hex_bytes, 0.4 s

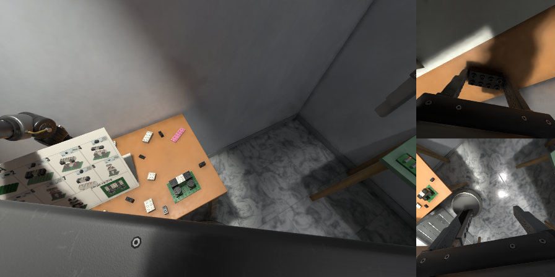R 381 218 213, 0 100 0, 100 0 8, 110. L -590 720 367, 2 100 8, -98 0 21, 72. Camera 739, 0 83 55, 100 0 0

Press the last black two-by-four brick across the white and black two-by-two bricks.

7FF8008008008008000007FF8017FF800800800B46
